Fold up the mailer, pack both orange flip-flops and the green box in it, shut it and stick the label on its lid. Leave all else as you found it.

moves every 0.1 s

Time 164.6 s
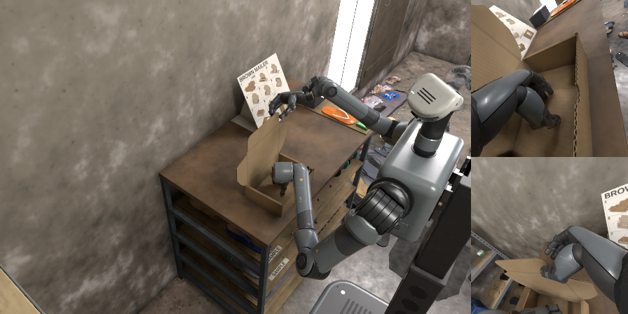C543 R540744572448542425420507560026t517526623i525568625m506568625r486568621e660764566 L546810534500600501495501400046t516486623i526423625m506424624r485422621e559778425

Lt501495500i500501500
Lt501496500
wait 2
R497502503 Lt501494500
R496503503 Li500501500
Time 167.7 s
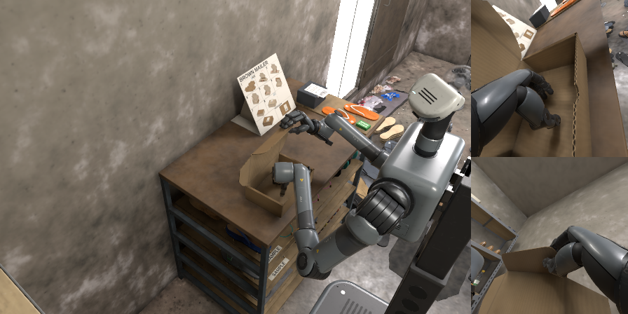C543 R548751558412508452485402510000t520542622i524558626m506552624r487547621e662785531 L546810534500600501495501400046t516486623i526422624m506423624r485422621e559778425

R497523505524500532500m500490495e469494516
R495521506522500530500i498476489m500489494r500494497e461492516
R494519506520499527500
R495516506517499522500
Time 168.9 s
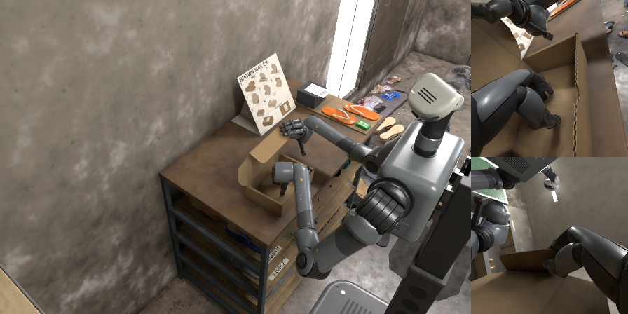C543 R546759559418475449546418466000t518540622i524555625m506551624r487548621e639778541 L546810534500600500494500400047t516486623i526423624m506423624r485422621e559778425

R498504503
R497502503500500500500
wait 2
R498503502t499521490i498479490r500496498
Rt499520491i498480491m500491495
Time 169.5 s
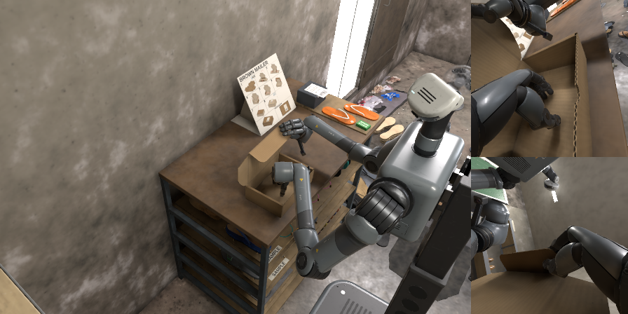C543 R546758559418475449546418466000t518540622i524555625m506551624r487547621e639778541 L546810534500600500494500400047t516486623i526423624m506423624r485422621e559778425

R499504503499499497500t499510496i499490496m500496498r500498499
R499506504497499494500t501500500i500501500m500501500r500501500
R500506504496499493500t500499500
R500504503495499493500t500498500i500501499m500501499r500500499
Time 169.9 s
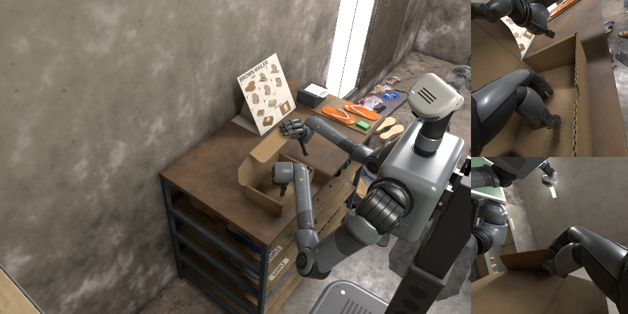C543 R547759559417478449542415469000t518539622i524557626m506554625r487550622e641779540 L546810534500600500494500400047t516486623i526423624m506423624r485422621e559778425

R500502502495500493500t500497500i500501499m500500499r500500499
R500502502495500493500t500496500i500502499m500501499r500501499
R502499504491499488500t499490501i501509499m500510499r499511499
R504494507486499481500t499485501i501514499m500517499r498518498
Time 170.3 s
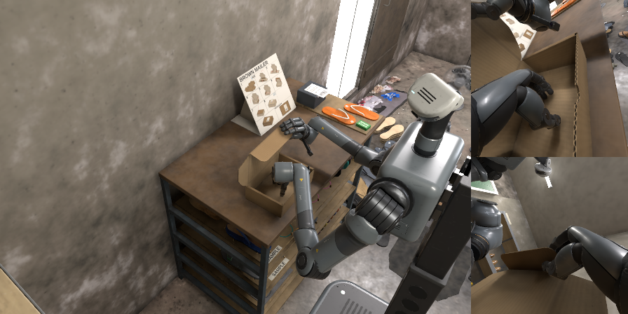C543 R547758559414484451530408477010t518534623i525563625m506559625r487555622e646781537 L546810534500600500494500400047t516486623i526423624m506423624r485422621e559778425

R510491514482500475500t499481501i502517498m500523498r498524499e539507496
R516489524479500472500i502518498m500516500e547502504
R516492533477500471500i501514498m500507500e546495514
R511499538477500471500i500502500m500500501e540488523
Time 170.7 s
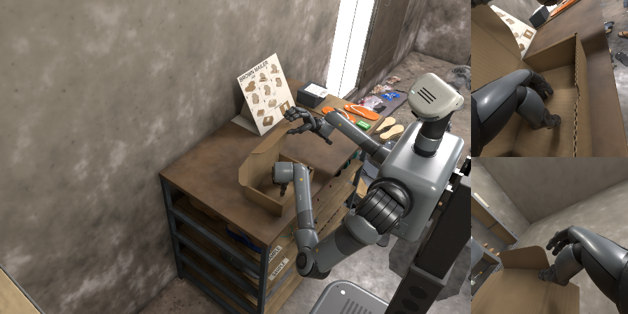C543 R553754566412503453496400502047t517517624i527582623m506579624r485577621e665782539 L546810534500600500494500400047t516486623i526423624m506423624r485422621e559778425

R505504541478500471500i499495501e535481532 Lt501494500
R502506543478500471500i499493502e531473539
R500510543478500471500e527465543
R498513541478500471500e521458545
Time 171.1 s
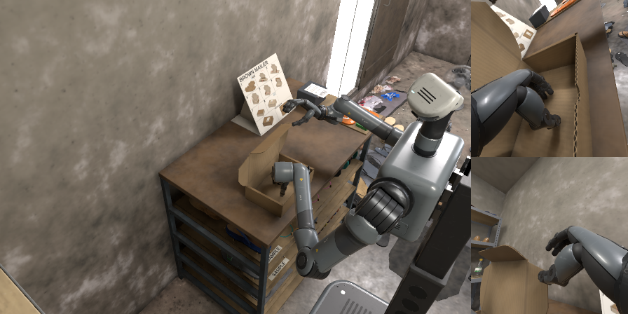C543 R557757586419526447450422537047t517515624i526579625m506578624r485579621e679770556 L546810534500600500494500400047t516487623i526423624m506423624r485422621e559778425

R492521535479500471500
R485531526479500471500 Lt501494500i500501500
R479539518480501472500
R476545513482501474500
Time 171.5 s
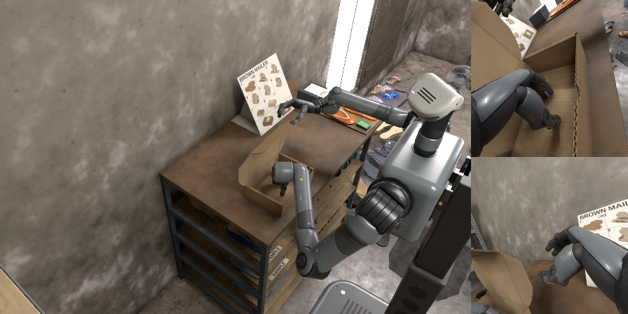C543 R552770597434539436425465556047t517515624i526578625m506578624r485579621e678753572 L546810534500600500494500400047t516487623i526423624m506423624r485422621e559778425

R477543509484501477500
R479538506486501480500e472484514
R483526498491500486500
R486512487 Lt501493500i500502500
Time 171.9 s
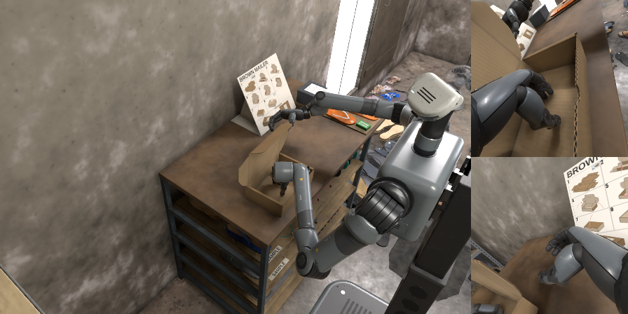C543 R544785598446542427420499560047t517515624i526578625m506578624r485579621e667747578 L546810534500600500494500400047t516487623i526423624m506423624r485422621e559778425

R489504478
R492502474500501499500
R499502477
R509502482500500500500
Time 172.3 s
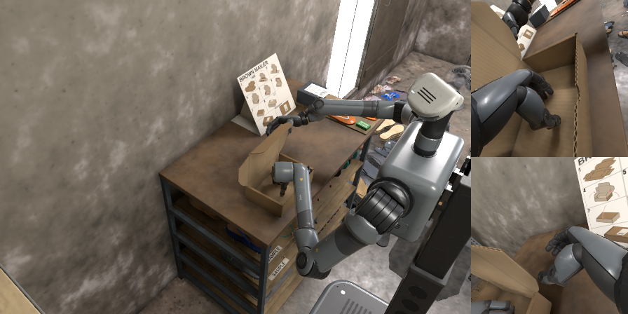C543 R542786587446543428420501560047t517515624i526578625m506578624r485579621e669745578 L546810534500600500494500400047t516487623i526423624m506423624r485422621e559778425

R514502485
R513501484
R509500481e514488502
R505500478
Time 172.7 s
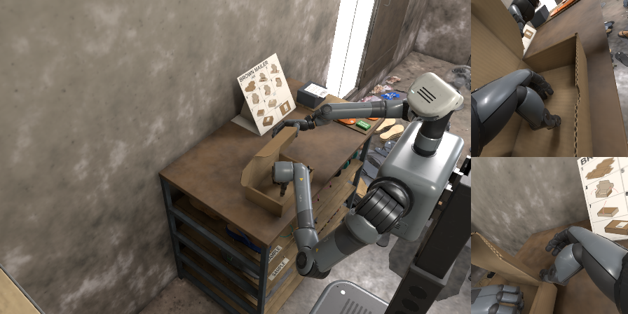C543 R548785580445543428420500560042t516520623i526578625m506578624r485579621e677742578 L546810534500600500494500400047t516487623i526424624m506424624r485422621e559778425

R499500478t502494501
R492500478
R487499481t503491501
R485500486
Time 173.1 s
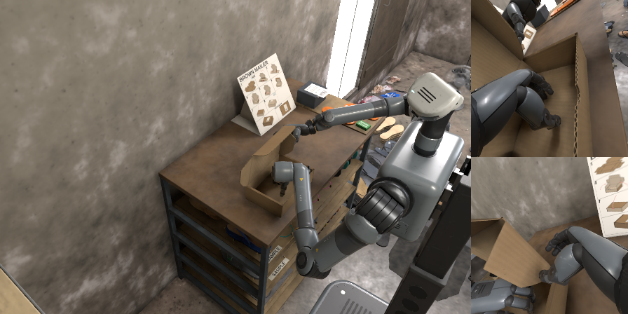C543 R547785571446542428420500560046t516516624i526578625m506578624r485579621e676737580 L546810534500600500494500400047t516487623i526423624m506424624r485422621e559778425

R487501493t502495500
hold
hold
Rt502501500
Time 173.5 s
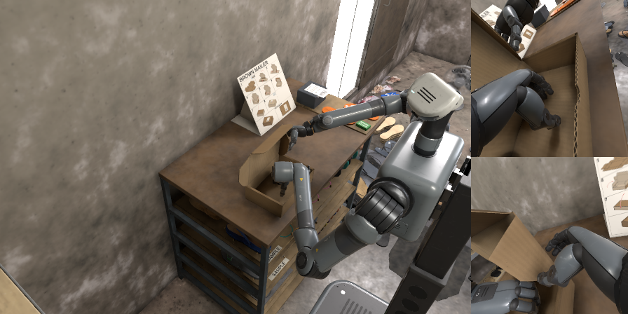C543 R544784569446542427420500560050t517512624i526578625m506578624r485579621e674735582 L546810534500600500494500400047t516487623i526423624m506424624r485422621e559778425

R497501501t501499500i500499500
R499501498t500507500i499494500m500494500r501494500
R501502492t500512500i499488500m500488500r501489500 L498516498
R499502491t500513500i499487500m500488500r501488500
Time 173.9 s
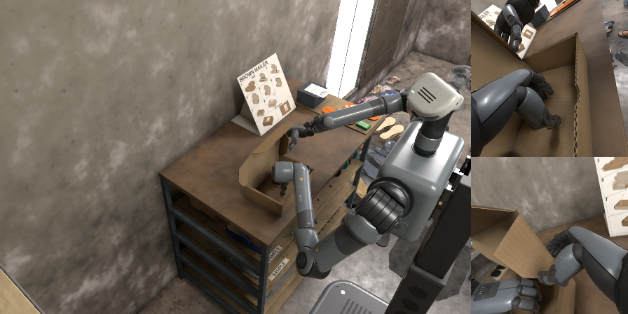C543 R545784567446542427420500560040t516517624i526573625m506573625r485573621e674733582 L546810534500600500494500400047t516487623i526423624m506424624r485422621e559778425

R495501495t500498500i499487500m500488500r501488500
R491502497t501499500i500496500m500497500r501493500 Lt501493500
R490502498t502506498i500498498m500501499r500499500
R491502498t502511498r500499500 Lt501493500
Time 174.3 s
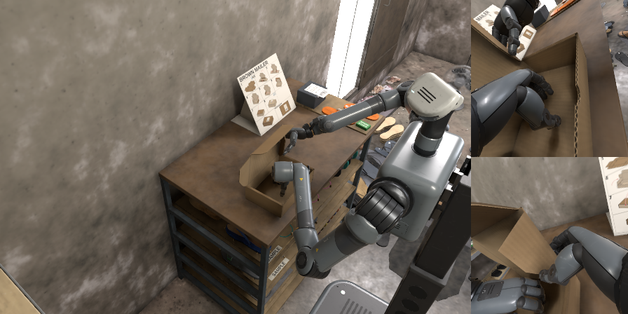C543 R543784565446542427420500560028t516519623i525563625m506565624r486564621e670728584 L546810534500600500494500400047t516487623i526424624m506424624r485422621e559778425

R492502499t501509499i500497499m500499499r500499500
R492502501t500505500
R492502501t500502500
R492502501t500503500i500496499m500498500r500499500
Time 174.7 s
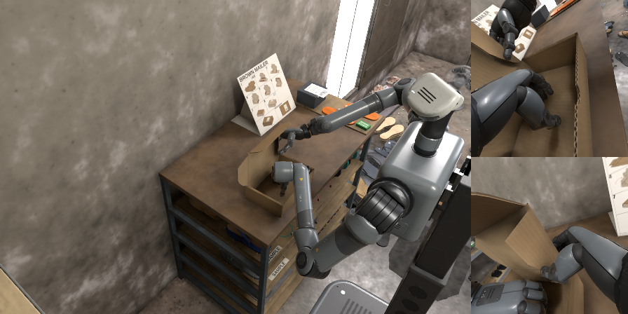C543 R541784564446542427420500560021t516526623i525561624m506564623r486563621e666726585 L546810534500600500494500400047t516487623i526423624m506424624r485422621e559778425

R493502501t501505499i500496499m500498500r500499500
R493503502t501507499m500498500r500498499
R494502502t501508499i500497500m500498500
R495502502t501508499i500497500m500498500
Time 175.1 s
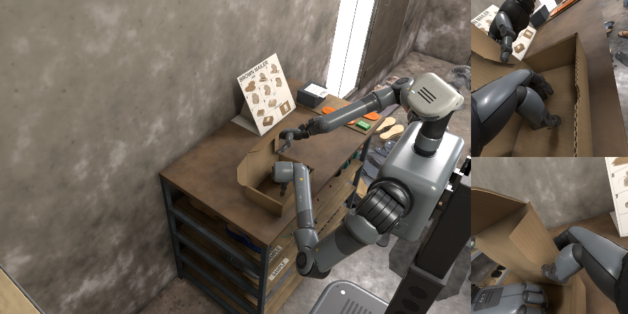C543 R539784564446542427420500560014t517530622i525558623m506562624r486561620e664726586 L546810534500600500494500400047t516487623i526423624m506424624r485422621e559778425

Rt501508499i500496499m500497500
Rt501508498i500494498m500496499
Rt501509498i499493498m500496499
Rt500506499i500494499
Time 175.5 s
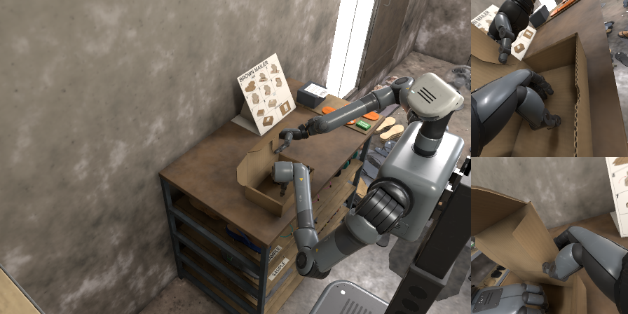C543 R539784564446542427420500560006t517534622i524556623m506558623r486561620e664726586 L546810534500600500494500400047t516487623i526423624m506424624r485422621e559778425

Rm500498500
Rt500507498i500494498m500498500
Rt501508498i499493498
Rm500498500
Rt501510497i499493498m500498500
Rt501512496i499491497m500497500
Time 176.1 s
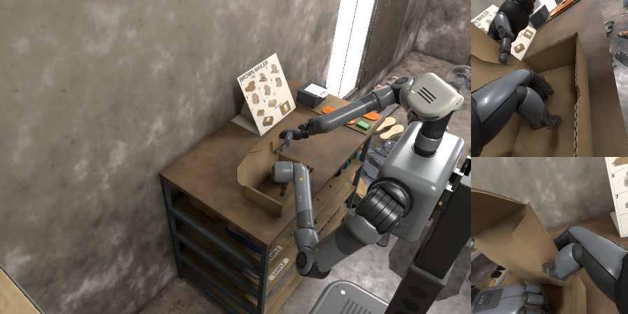C543 R539784564446542428420500560004t516534622i524554624m506555623r486561620e664726586 L546810534500600500494500400047t516487623i526423624m506424624r485422621e559778425

Rt501514495i499491496
Rt501509497i500494497m500499499
R499502501t500502499i500498499m500500499
R500502502t500499500i500501500m500501500r500501500 L499516498
R502502503t500498500i500501500m500502500r500502500
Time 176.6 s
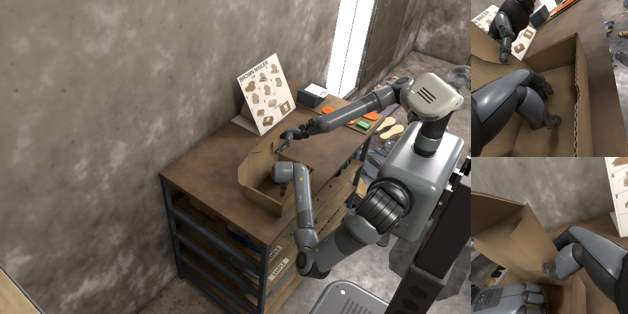C543 R539784564446542428420500560006t516533622i524555624m506556623r486561620e664726586 L546810534500600500494500400047t516487623i526423624m506424624r485422621e559778425

R505502505t500498500i500502500m500502500r500503500
R510502511t500498500i500502500m500502500r500503500
R516501518t500495500i501508500m500508500r499506500e530528488
R526501526500500499500t501488500i501514499m500510499r499511501e534525485
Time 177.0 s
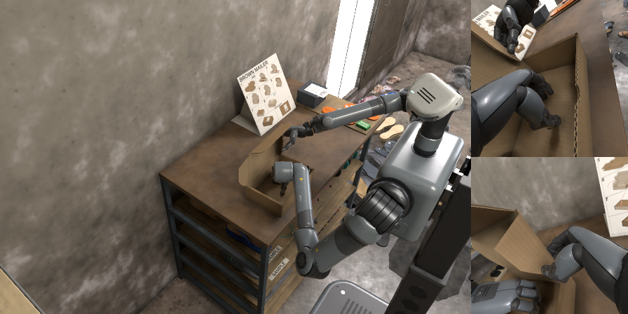C543 R546784569446543428420500560019t516528623i525563625m506563624r486567620e673733582 L546810534500600500494500400047t516487623i526423624m506424624r485422621e559778425

R533498528501498500500t501480500i502523499m500516499r499512501e536519484 L499515498
R542494522505496500500t501480501i502520500m500519501r499516501e538504486 L499503495
R549490511509493499500t500482500i502518500m500521501r499515501 L499487491
R548487492514489498500t500484500i501515500m500519501r499516500 L499466489
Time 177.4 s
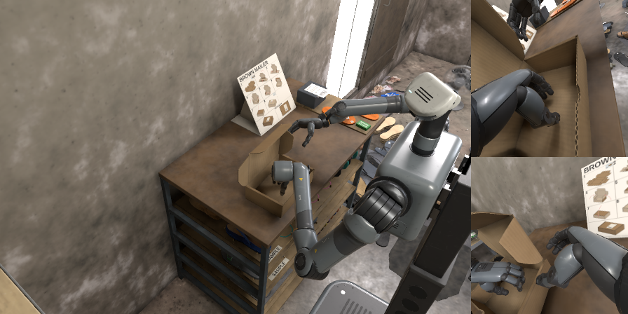C543 R566782577452551429416496554065t517505623i527587624m506585624r484585622e690735576 L546806532500600499494499400041t517481623i526425624m506423624r485422621e558778424

R543485474520484497500t500488500i501512500m500515500r499516499 L499452487501499500500t500503501i500498501m500499501
R533488461524481496500t500494500r499510499 L494452479503496495500
R516495469517486497500 L492470482503495494500t500503500
L494491492
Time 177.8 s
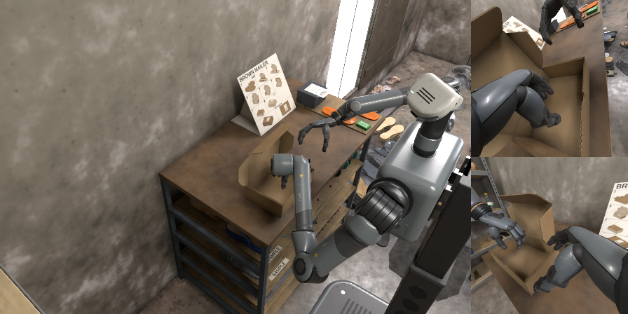C543 R578778564469572438406488533084t517496623i528596624m506597624r483597621e699719574 L544789525505600503500503400045t517484624i526422625m506422625r485422621e556776420

hold
R500501502
R501500500 L501500501
hold
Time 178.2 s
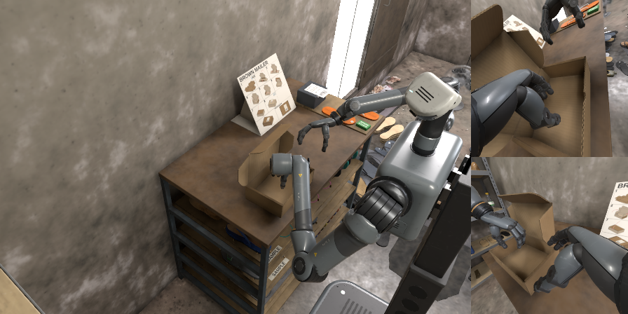C543 R578778565469571437406488532084t517497623i528597624m506597624r483597621e699719575 L544789526505600503499503400045t517484623i526422625m506422625r485422621e556776420

hold
hold
hold
R504499491505496500500 L497492494501498497500
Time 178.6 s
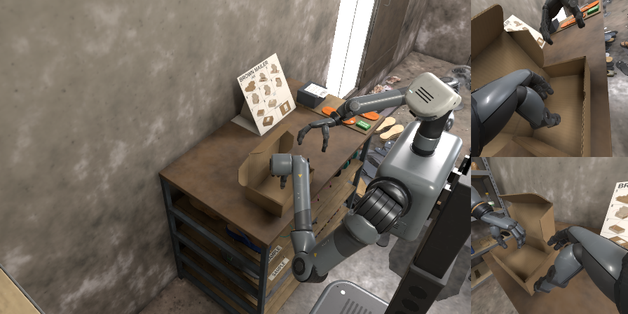C543 R578778564470572437406488532084t517497623i528597624m506597624r483597621e699719575 L544789525506600503500503400045t517484623i526422625m506422625r485422621e556776420

R506498480511492499500 L492483485503495493500
R500499469517488497500 L483482472506490487500
R491501462521485496500 L475484463508485482500
R481502460523483496500 L471486460510483479500
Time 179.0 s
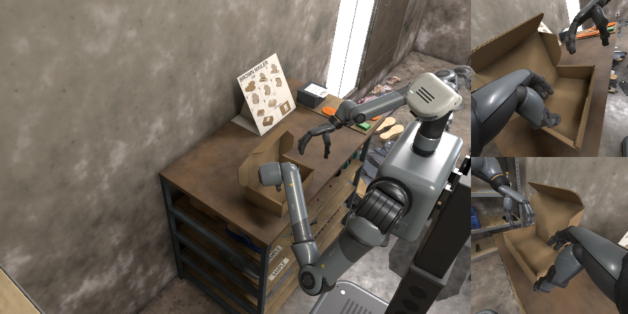C543 R577779550485588455401487508084t517497623i528597624m506597624r483597621e695713577 L536781513526595516519511403045t517484623i526422625m506422625r485422621e560777411

R473504461524482497500 L471487461510483478500
R465508466524482498500 L467491465509482478500e523506486
R458513471524482497500 L462495470510482478500e518506495
R455521478521485497500 L456501476510482477500e511505502
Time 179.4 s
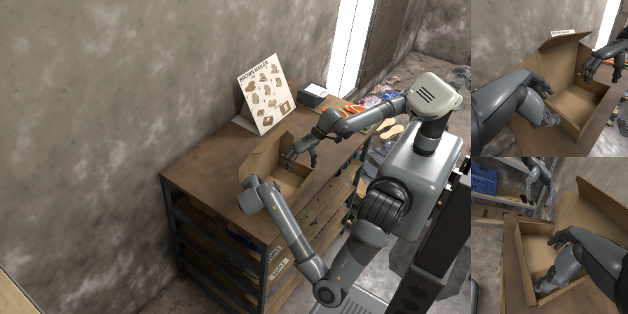C543 R561784537498599486403495477084t517497623i528597624m506597624r483597621e674736582 L521777499548578541549514414045t517484623i526422625m506422625r485422621e569780404

R457528487516489498500 L451506482510482477500
R466534493510493499500 L450508487510482478500
R478538496505496500500 L451509489510482478500
R487539497 L455510502509484481500
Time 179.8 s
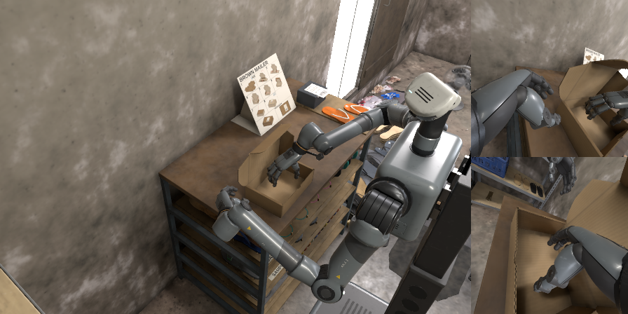C543 R548799534501600500406501467084t517497623i528597624m506597624r483597621e653747578 L499779494556551565574505433045t517484623i526422625m506422625r485422621e569781409

R490539497 L460511518506488487500
R493532499 L468511533503493493500
R498522501 L476511542
R501515501 L483509542
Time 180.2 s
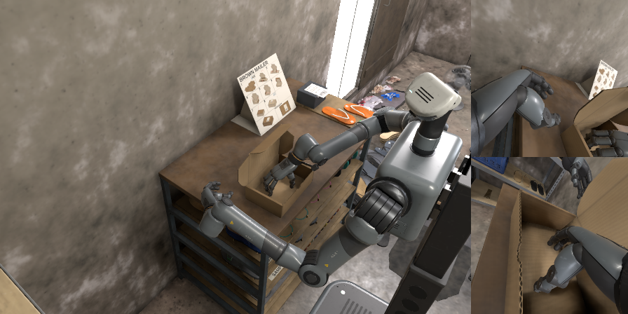C543 R545810533499600499406499467083t517496623i528597624m506596623r483597621e651753574 L486784509555541573580500440045t517484623i526422625m506422625r485422621e560778420

R502515501 L487507537
R503516501m500502501 L497505529
R503516502 L510504523
Rm500504502 L519502518
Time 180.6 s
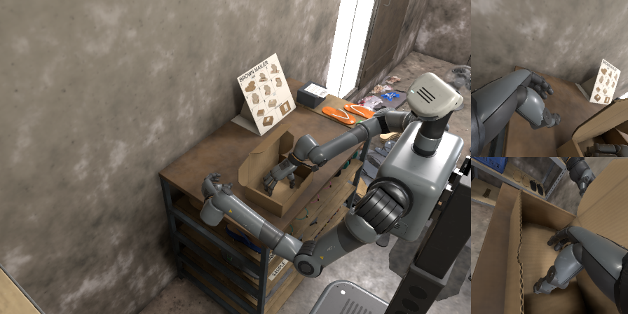C543 R544810533498600500405499467085t517495623i528597624m506594623r483597621e651754574 L487785520555542572580500440045t517484623i526422625m506422625r485422621e557777428

L523501514
Rt500503501m500505502 L522501506
Rm500506502 L519501496
Rm500506502 L518501491
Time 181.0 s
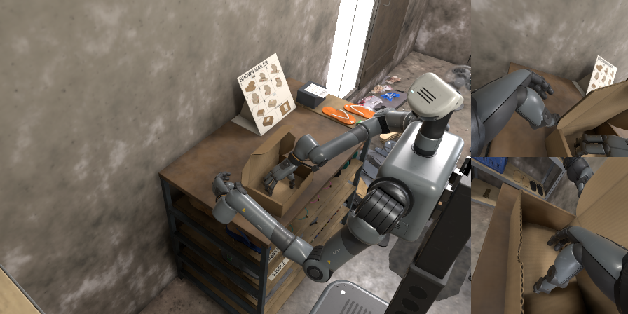C543 R544810533498600500405498467084t517495623i528597624m506594624r483597621e651754574 L497785520554543572580501440044t516483623i526422625m506422625r485422621e565781426

Rt500503501 L520501492
Rm500508502 L521500496e513505483
Rt500504501 L522499502t502505501e511504483
Rm500509502 L521499508t502507501
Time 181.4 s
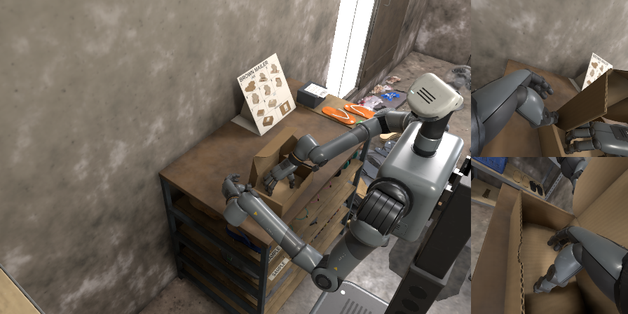C543 R544810533498600500405498467084t517495624i528597624m506594624r483597621e651754574 L505785518554543573580501440040t515479623i526422625m506422625r485422621e571783419

L518499514t503509502
Rt501504500m500510501 L513499518t503510501
Rt501504500m500510501 L508500519e500500504
R502517502500500497500m500510501 L503501514t502504500e496499500
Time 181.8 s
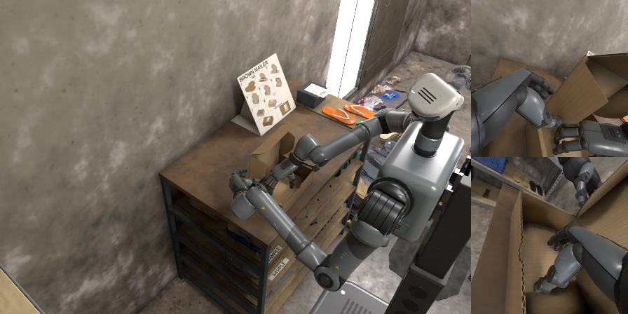C543 R545810533498600500405498467083t517496623i528597624m506596625r483597621e651754574 L512784525555543572580501439050t517488624i526422625m506422625r485422621e573784420

Rm500510501
Rm500511501 Lt502500500
Lt501499500
Lt501498500
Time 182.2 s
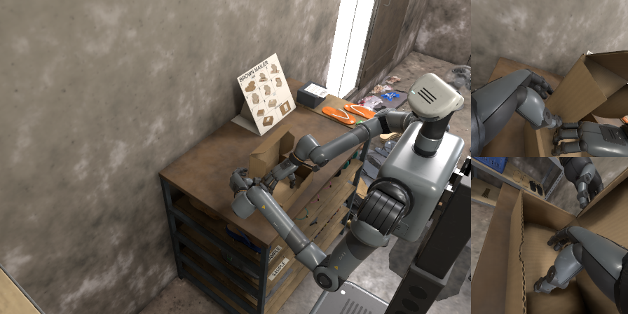C543 R545810533497600501406498467083t517496623i528597624m506596625r483597621e651754574 L512784525555542572580501439050t517489624i526422625m506422625r485422621e572784420

Rt501504501 Lt501500500i500502500m500502500r500501500
Rm500512500 L502502501t500493500i499508500m500507500r501507500
L507502500t499500500i499513500m500513500r501512500
L507502503t499500500i499513500m500513500r501512500
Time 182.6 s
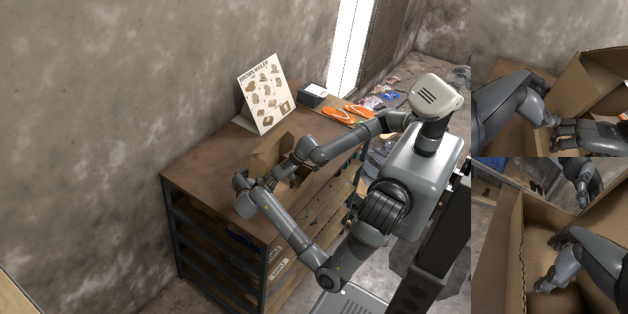C543 R545810533497600501406498467083t517497624i528597624m506596625r483597621e651754574 L515784525555542572580501439038t516486624i525431625m506431625r485431621e574784419

Rm500513500 L503503507i499513500m500513500r501512500
L501502510t502489499i500503499m500500499r500501500
L501502510r500502499
Rm500513500 L501502509t503482498i500503498m500501498r500503499
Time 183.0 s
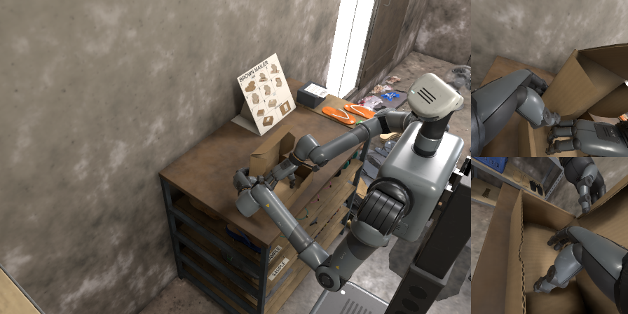C543 R545810533498600501406498467084t517496624i528597624m506597625r483597621e651754574 L516784528555542572580501439030t517481623i525436625m506433624r486434621e575784420

L499502508i500506498m500504499r500502499e495498500
L497502508i499508498r500502499e494498499
L496502507t500491498i499508498m500504499r500503499e496499501
L496502506t500491498i499507498m500504499r500501500
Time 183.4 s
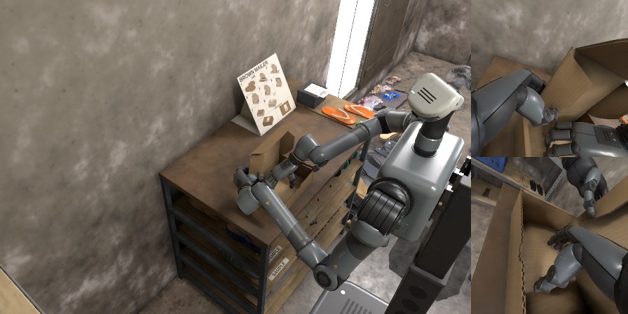C543 R545810533498600501405498467085t517497624i528597624m506599625r483597621e651754574 L516784530555542572580501439016t517473622i525442623m506439623r486438620e573784421

Rm500509500 L496502506t500490498i500506498m500504499
L496502506t500490498i500506499m500503500
Rm500507500 L496502505t500491498i500506499m500503500r500501500
Lm500503500
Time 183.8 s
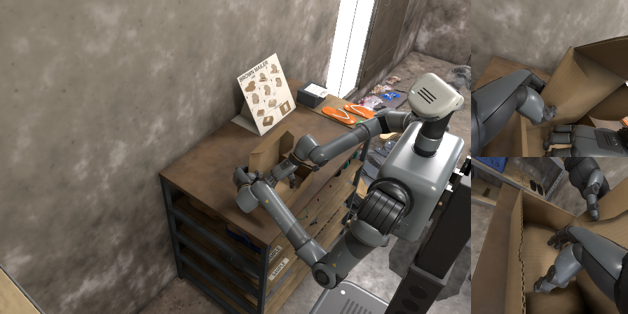C543 R545810533498600501405498467086t517496624i528597624m506601624r483597621e651754574 L515784532555542572580501440006t517467622i524446623m506443623r486438620e572784422

Rm500505501 Lt500495499
Li500505499m500502500
Rm500504501 Lt500494499m500502500
Rm500503501 Li500506499
Lt500491498i500507498m500503499
Rm500502501 Lt501488496i499508497m500503499r500501500
Rt500504501 Lt501485495i499509496m500504498
Rm500501501 Lt501484494i499510496r500502500
Rm500500501 Lt502481494i499512496m500506498
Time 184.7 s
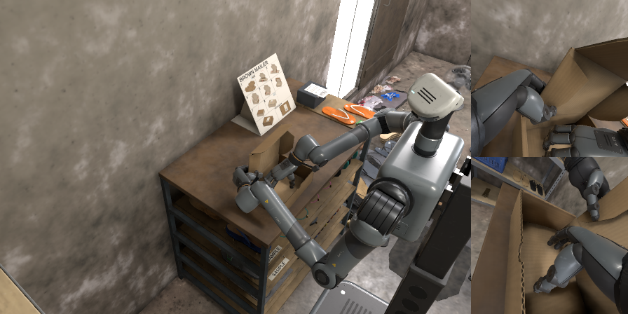C543 R545810533498600501405498467086t517496624i528597624m506600624r483597621e651754574 L515784532555542572580501440003t516467622i524447624m506446623r486440620e572784422

R498502501500500500500t500505501 Lr500502500
Rm500500501 Li499513495m500507498
Rm500499501 Lr500502500
Rm500497500
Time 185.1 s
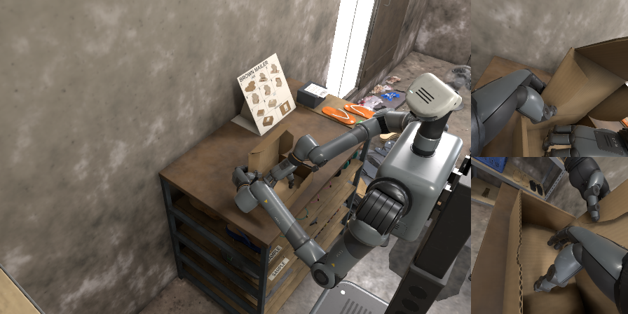C543 R544810533497600501406498467085t517497624i528597624m506600625r483597621e651754574 L515783532555542572580500440003t517467623i524448624m506447624r486442620e572784422

hold
R499500501500500500500m500496499 Lt501480493m500506497r500502500
Rt500503500
Rt500502500
Rt501500500m500501500 Lm500507496r500502499
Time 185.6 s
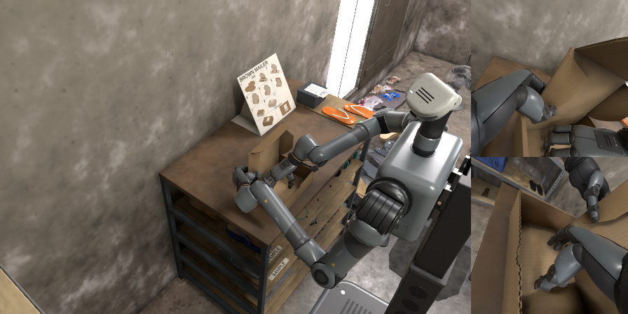C543 R544810533497600501406498467080t517500624i528597624m506596624r483597621e650754574 L515783532555542572580500440003t516467623i524448624m506447624r487444620e572784422

R500501501t500499500m500501500 Lt501483494i499511495m500506496
R502507501499500498500t500496500i500502500m500503500r500502500 Lt500492498i500505498m500503499r500501500
R505514502498500496500 L500502500t500501500i500499500m500500501r500499501
R506517503498501496500t500495499 L500502497i500499500m500499500r500497501
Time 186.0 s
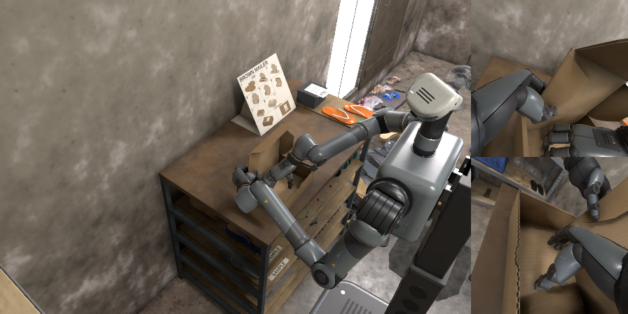C543 R544810533500600500405500467082t517500625i528598624m506598624r483599621e650754574 L515783531555542572580500440005t516468623i524446624m506446625r487445620e572783422

R507517503499501497500t500493499 L499502495t500502500i500498500m500498500r500497500
Rt501492498 L494502487t500502500i500498500m500498499r500496500
Rt501493498m500500502 L487502477t500503499i500498499m500497499r500496500
L481500466t500508500i501487500m500492498r499492500
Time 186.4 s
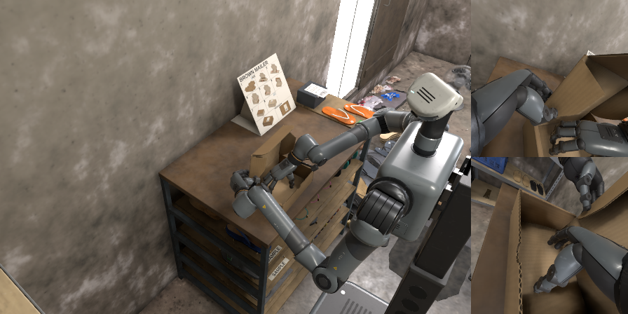C543 R544810533499600499405499468088t516495623i528599624m506600623r483599621e650754574 L512784524554542572580501440015t516472623i525441625m506440625r486439621e572783418

Rt501495499m500499503 L479497458t501515500i502480499m500485499r499486500
R504516502m500499503 L482493451t501515500i502481498m500480499r499483500
Rm500498503 L487487448t500508501i501488500m500486501r499489500
L490481446498499503500t500501501i500496501m500494501r499494500
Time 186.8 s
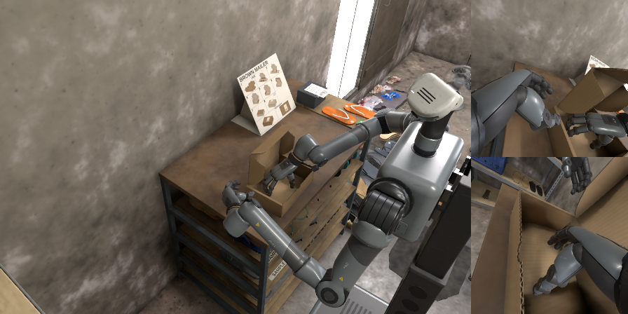C543 R544810533498600499405497468091t517492623i528599624m506600624r483599621e651754574 L505779501554543572580501440049t517486623i526421624m506422624r485423621e572781406

R504515502t501499500m500498503 L491477446495499507500i500500501
R505504502t501500500 L491472447492498512500t500498500e503490470
R507488501t501500500 L490468448489497517500e502488470
R506469499t500502500 L491465448487497520500e501484469
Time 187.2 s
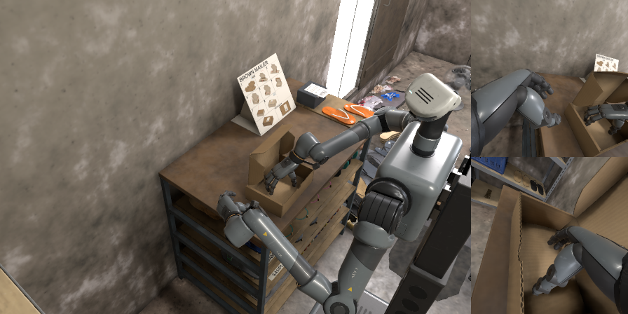C543 R546806533501600499405500468090t518492623i528599624m506599627r483599621e652753575 L501767477539563567581510443046t517484624i526422625m506422625r485422621e574777392

R506452498m500499499 L493463447487497521500e501483471
R518453498t499502500 L493463446487497521500
R534460500m500501498 L493464446487497521500
R545471510500503499500 L493465448487496521500
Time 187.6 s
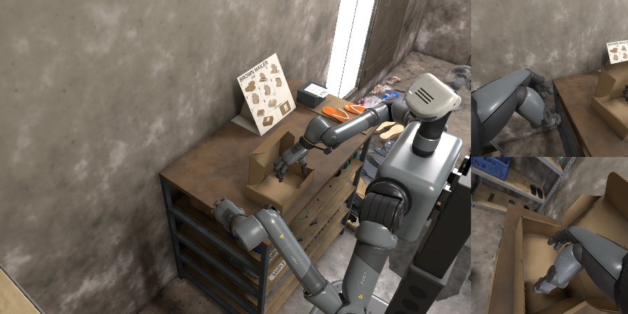C543 R556787533501600499405501469088t517494623i528599624m506599625r483599621e658744580 L497751453512583554579525443046t517484624i526422625m506422625r485422621e575770379

R551481521500507499500 L493465449487496521500
R543489525500509499500 L495471457489497518500
R528494524500509499500 L496479468492498513500
R518497524500509499500 L495485474493498510500
